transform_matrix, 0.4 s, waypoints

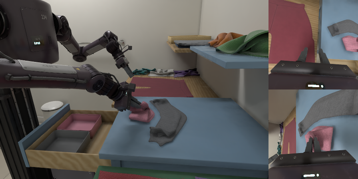R 534 -3 205, 53 56 -64, 0 -76 -66, 5. L 458 316 259, 54 -11 -83, 0 -99 14, 40. Base. Camera 620 -658 510, -14 93 -33, 99 14 -4
right matrix: 0.848 -0.001 0.530 0.534 -0.348 -0.755 0.555 -0.003 0.400 -0.655 -0.641 0.205; gripper: 0.005
left matrix: 0.841 -0.001 0.541 0.458 0.073 -0.991 -0.115 0.316 0.537 0.136 -0.833 0.259; gripper: 0.040
base: 0.000 0.000 0.000

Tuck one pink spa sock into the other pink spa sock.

right matrix: 0.846 0.003 0.533 0.535 -0.354 -0.746 0.565 -0.004 0.399 -0.666 -0.630 0.201
left matrix: 0.841 -0.002 0.542 0.458 0.072 -0.991 -0.114 0.316 0.537 0.135 -0.833 0.259
